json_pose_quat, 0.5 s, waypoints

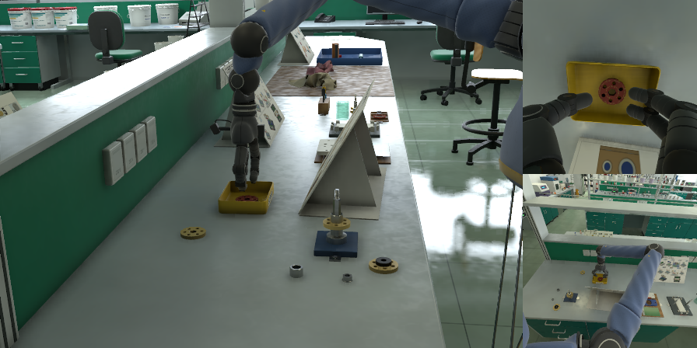R 751 -332 55, 3 4 -100, -27 -96 -5, 55, tips 0 -39 165, 15 38 166, -15 39 165. Camera 898 1280 590, -11 -95 -30, -99 12 -3
{"arm": {"position": [0.751, -0.332, 0.055], "rotation": [0.023, -0.990, 0.136, -0.011], "gripper": 0.055, "thumb": [0.000, -0.039, 0.165], "index": [0.015, 0.038, 0.166], "middle": [-0.015, 0.039, 0.165]}}

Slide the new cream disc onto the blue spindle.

{"arm": {"position": [0.872, -0.182, 0.066], "rotation": [0.007, -0.999, -0.043, -0.004], "thumb": [0.000, -0.039, 0.164], "index": [0.015, 0.038, 0.165], "middle": [-0.015, 0.039, 0.166]}}
